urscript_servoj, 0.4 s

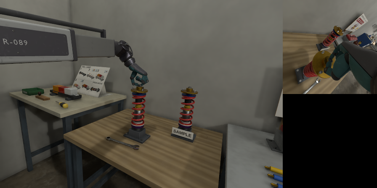R joints 5 94 191 -31 -75 61, 780 -147 319, 0 1 -100, 46 -89 -1, 0, tips 19 34 104, 18 61 104, 7 32 72, -8 28 65, -17 31 57. Torso joints 690. Camera 48 -447 454, 91 35 -22, 37 -93 5
servoj([0.0879, 1.6460, 0.191, -0.5411, -1.3134, 1.0623])
rq_move(255)
set_thumb([0.019, 0.034, 0.104])
set_index([0.018, 0.061, 0.104])
set_middle([0.007, 0.032, 0.072])
set_ring([-0.008, 0.028, 0.065])
set_little([-0.017, 0.031, 0.057])
set_torso([0.690])

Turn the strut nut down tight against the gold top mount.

servoj([0.0490, 1.6349, 0.281, -0.6287, -1.8292, 1.8079])
set_thumb([0.019, 0.039, 0.100])
set_index([0.020, 0.053, 0.100])
set_middle([0.007, 0.033, 0.070])
set_ring([-0.009, 0.029, 0.063])
set_little([-0.017, 0.031, 0.058])
